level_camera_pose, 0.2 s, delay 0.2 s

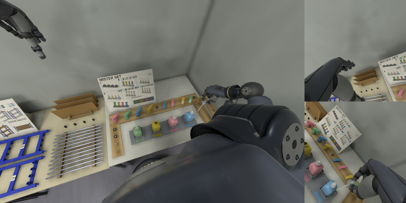R 313 522 356, -3 100 5, -61 -6 79, 0, tips 15 35 124, 16 57 126, 6 45 63, -10 43 56, -22 42 51. L -369 193 350, 0 100 0, 52 0 -85, 96, tips 15 12 123, 21 -106 124, 4 -106 125, -13 -107 122, -28 -104 102. Base. Head -31 56. Camera 829, 0 83 56, 100 0 0
R578631339497600505439494579000t500500500i500500500m500500500r500500500l500500500 L408548338500600500552500415096t500500500i500500500m500500500r500500500l500500500 B500500500 E500500

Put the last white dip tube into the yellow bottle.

R554630333496600504417494556000t501511496i502488495m500499500
